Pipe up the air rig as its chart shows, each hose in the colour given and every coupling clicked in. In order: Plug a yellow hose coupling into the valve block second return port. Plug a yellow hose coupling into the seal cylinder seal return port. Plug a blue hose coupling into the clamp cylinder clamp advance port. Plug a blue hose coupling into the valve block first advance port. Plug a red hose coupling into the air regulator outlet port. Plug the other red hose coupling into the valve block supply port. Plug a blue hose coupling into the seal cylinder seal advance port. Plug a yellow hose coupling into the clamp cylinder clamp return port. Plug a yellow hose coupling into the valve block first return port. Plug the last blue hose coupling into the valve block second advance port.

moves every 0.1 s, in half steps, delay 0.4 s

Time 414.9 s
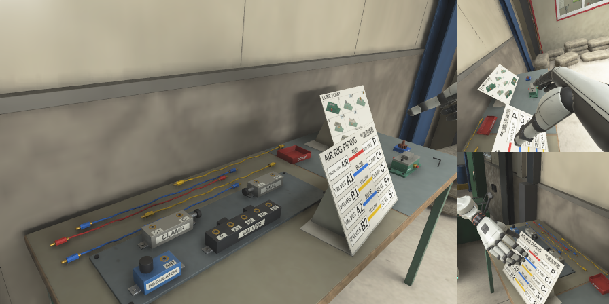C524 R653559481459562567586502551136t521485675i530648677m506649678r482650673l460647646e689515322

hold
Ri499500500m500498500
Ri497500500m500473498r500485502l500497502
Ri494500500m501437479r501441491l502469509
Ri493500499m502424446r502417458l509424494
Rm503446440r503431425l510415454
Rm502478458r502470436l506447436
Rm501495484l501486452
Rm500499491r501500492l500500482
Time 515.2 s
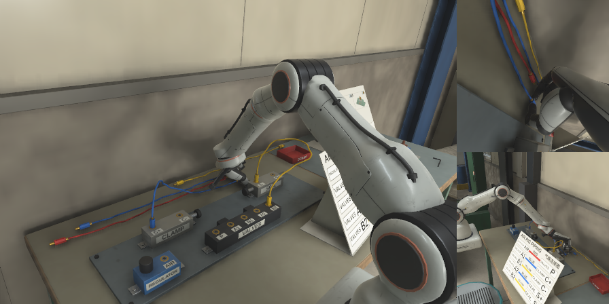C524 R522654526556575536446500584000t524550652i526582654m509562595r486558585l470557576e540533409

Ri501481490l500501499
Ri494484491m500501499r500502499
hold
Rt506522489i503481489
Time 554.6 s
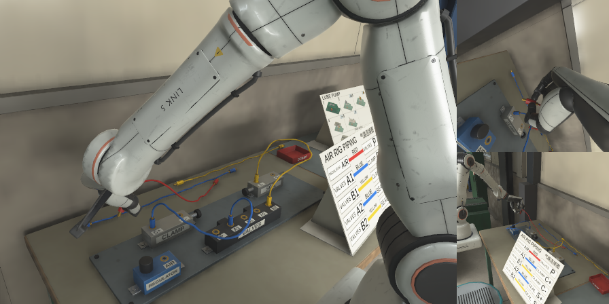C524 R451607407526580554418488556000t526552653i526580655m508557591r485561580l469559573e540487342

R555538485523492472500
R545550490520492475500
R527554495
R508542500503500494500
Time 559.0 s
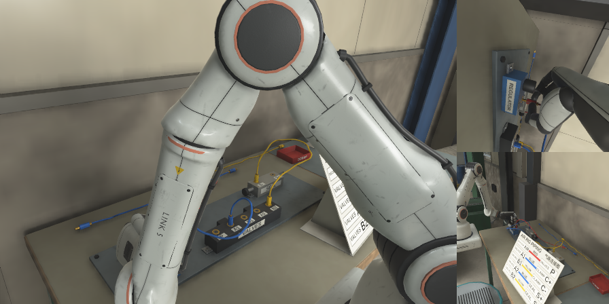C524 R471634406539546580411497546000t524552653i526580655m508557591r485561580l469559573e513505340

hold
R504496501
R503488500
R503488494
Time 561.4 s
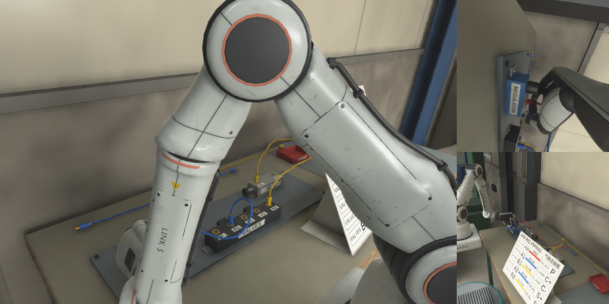C524 R471636404536546581411491545000t523552653i526580655m508557591r485561580l469559573e510507338

R504500501498502496500t499498500i499501500r501500500l499500500
R504498504495500493500t500498500i500502500
R500496506494500492500t500498500i500502500
R500496503497500494500t500497500i499504500
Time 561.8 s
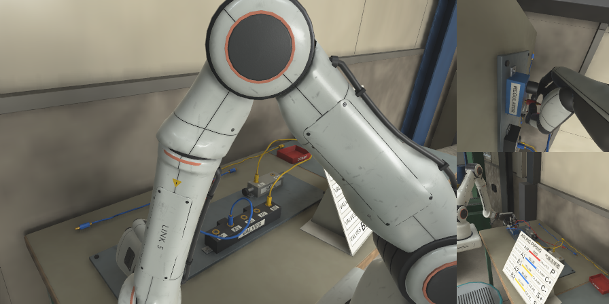C524 R470636404537546580411493545000t524552653i527580655m508557591r485561580l469559573e511507338

Rt500497500r499500500l501500500
Ri500502500m500500501l501500501
Rt501499500i500501500m501502507r500498506l502498505
Rt501504501i500498501m501504515r500496514l502496512
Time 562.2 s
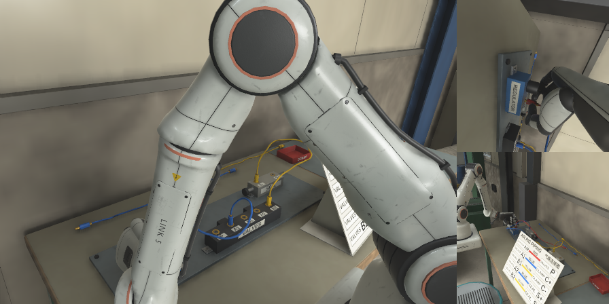C524 R471636405540546579411499545000t523549654i526583656m508557591r486561580l468559573e512506339

Rt501506501i500496501r500497512
Rm500503507
Rt501499500i501495500
R501498501i501494500
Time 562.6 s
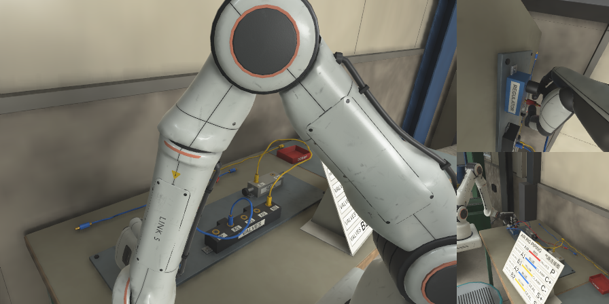C524 R470636405540546579411499545004t523546654i525586656m508558593r486560582l469558574e512505339

Rt501503498i501496498r500500499l500501499
Rt501514494i502489493m500500496r500501496l501501497
Rt502522489i503483488r500500496l501501496
R503500500t503522489i504481488m500500495r500500496l501501496
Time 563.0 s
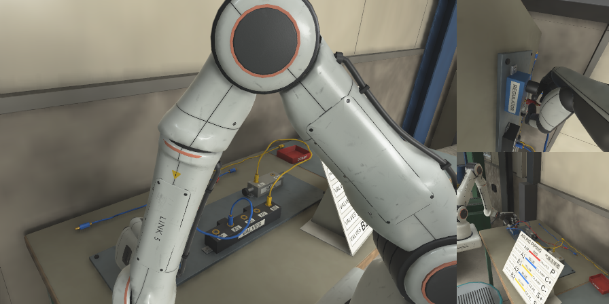C524 R471636405540546579411499545000t524550655i526583657m509562605r486557594l470555585e512505339

R504504498507500507500t503523488i504480488m500500495r500500496l501501496
R504512498516500515500r500500496l501501497
R504516498516500518500m500500496r500501496l500501497
R504520501512500519500m500500496r500501496l500501497
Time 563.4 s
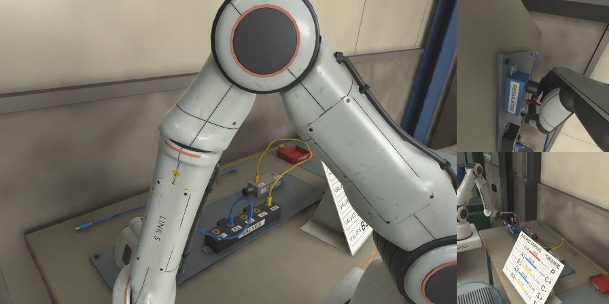C524 R471636405540546579411499546000t524552654i526580656m509562602r486558590l470556582e512505339

R506520505505500518500
R506518505502502515500t507522489i504479487m500500496r500501496l500501497
R503514503510500510500m500501496l500501497
R501516501517500499500
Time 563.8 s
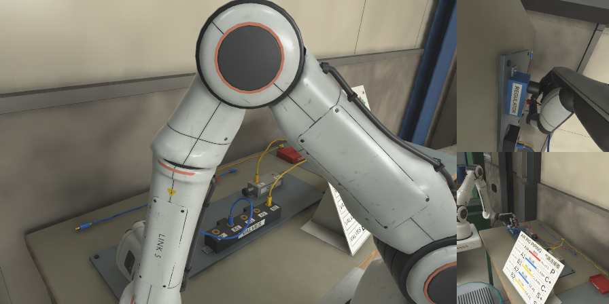C524 R471637404536543583412488545000t522552654i526580656m509562597r486558586l470557577e508510338

R500514503511500488500m500502498r499502498
R499512504499500486500
R502510507494502495500
R505510507493502505500
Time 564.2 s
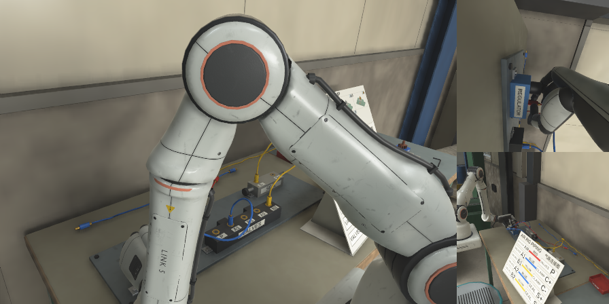C524 R471639404531543585413476544000t519552653i526580656m509562591r486559581l469559574e504514337

R505510507495500506500
hold
hold
R502504504495502493500
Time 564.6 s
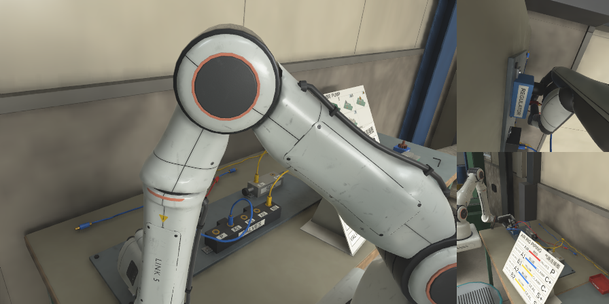C524 R470639404533540586412480544000t518553653i526580656m509564589r486560580l469559573e504515337

R500498506492502485500
R502494504491502481500
R500492503489500482500
R501492501494500489500
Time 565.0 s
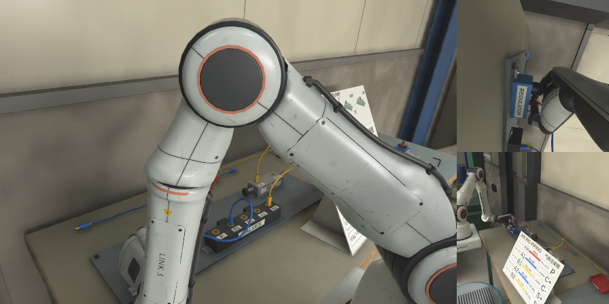C524 R471639404532542585412479543000t518553653i526580656m509564589r486560580l469559573e504514337

hold
hold
hold
R500496500
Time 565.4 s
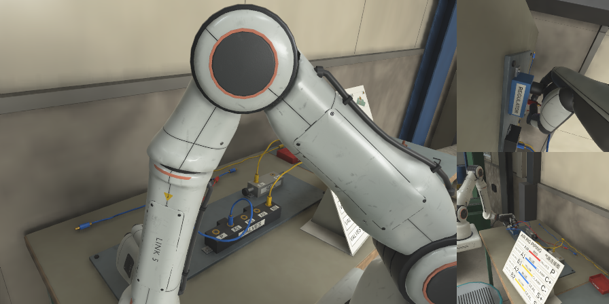C524 R471638404538543582411494545000t521552654i526580656m509564589r486560580l469559572e508510338

R500500500t502512494i502489494
R500506500t500501500i500499500
R503508500t500499500i500501500
R504508501t501498500i500502500
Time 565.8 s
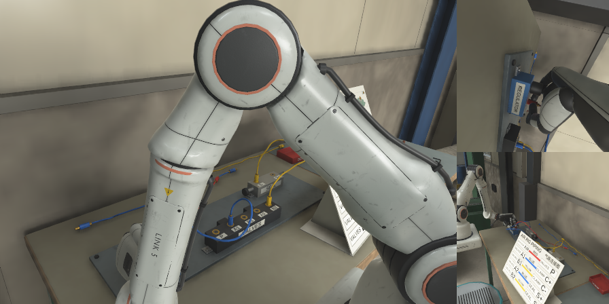C524 R471638405539542582411496545000t522552654i526580656m509564589r486560580l469559572e508509338

R504504501t502498500i500502500
R504498501t501498500i500503500
Rt502491500i499510500m500498506r500500504l501498503
R503496500t501489501i498511500m500497510r500498505l501496505
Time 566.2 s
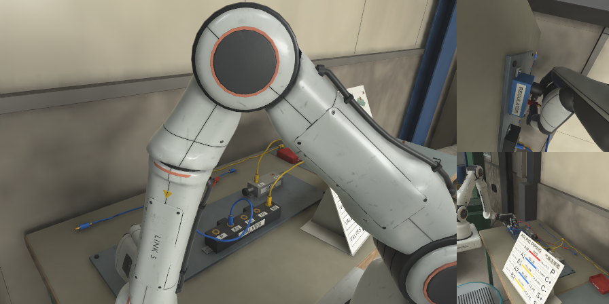C524 R470639404539542582411495545001t521550654i526581657m509564589r486560580l469559572e508510338

R498494493t501493501m500498511r500496506l501498507
R492490479m500500508r500498507l500499504
R487482469t501500500m500500506r500499506l500500503
R486476465r500500506l500500502
